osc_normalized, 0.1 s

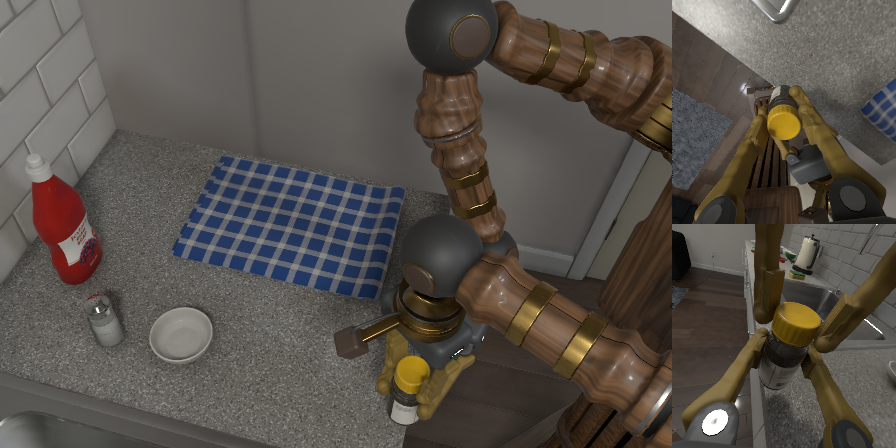R 466 -151 94, 87 43 -24, 45 -89 1, 38. L 463 -153 142, 0 -1 -100, 13 -99 1, 37. Camera 723 97 789, -34 -56 -76, -86 50 2

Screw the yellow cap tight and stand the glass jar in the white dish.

[0.000, 0.000, 0.000, 0.000, 0.000, 0.000, 0.44, 0.002, -0.001, 0.000, 0.000, 0.000, 0.000, -0.21]
